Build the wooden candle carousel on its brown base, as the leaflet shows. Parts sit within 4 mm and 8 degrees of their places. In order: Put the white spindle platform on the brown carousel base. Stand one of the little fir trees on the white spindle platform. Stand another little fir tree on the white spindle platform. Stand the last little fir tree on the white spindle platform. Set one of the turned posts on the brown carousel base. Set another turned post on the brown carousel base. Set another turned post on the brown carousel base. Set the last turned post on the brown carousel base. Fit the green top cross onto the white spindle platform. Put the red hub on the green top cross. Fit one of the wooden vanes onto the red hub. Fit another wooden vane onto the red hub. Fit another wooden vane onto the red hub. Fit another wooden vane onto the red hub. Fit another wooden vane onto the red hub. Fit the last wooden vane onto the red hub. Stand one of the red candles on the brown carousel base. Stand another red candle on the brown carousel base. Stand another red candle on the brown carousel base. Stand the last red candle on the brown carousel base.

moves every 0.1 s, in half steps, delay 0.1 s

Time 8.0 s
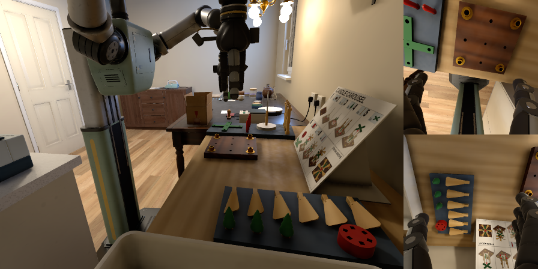C519 R523519376500600501509499600126t500425645i523574647m500574647r477574647e451429363 L527537480499600501492501400126t500576645i523398629m500426647r477398629e506442548

B513458525
R497494510 B509469518
B505482511
hold
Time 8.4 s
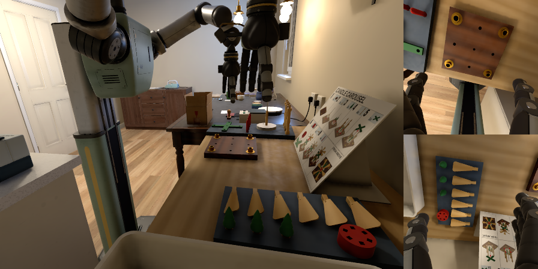C519 R533519368499600501503499600126t500425645i523574647m500574647r477574647e461429351 L531537473499600501498501400126t500576645i523398629m500426647r477398629e505442540

hold
hold
hold
hold
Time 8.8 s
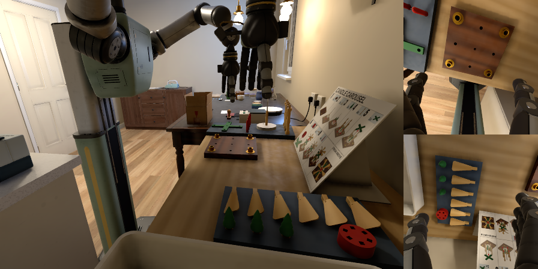C519 R532518370500600500502500600126t500425645i523574647m500574647r477574647e461429352 L530536475500600500498500400126t500576645i523398629m500426647r477398629e505442540

hold
hold
hold
hold
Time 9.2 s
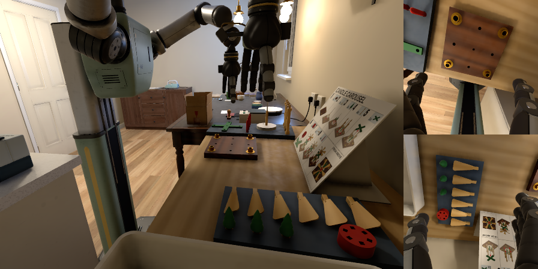C519 R532518369500600501503499600126t500425645i523574647m500574647r477574647e461429351 L531536473499600501498501400126t500576645i523398629m500426647r477398629e505442539

hold
L517496510501494503500t500497500m500503500
L540496519501486505500t500494500m500506500
L558504528499476509500t500491500m500509500e503504490
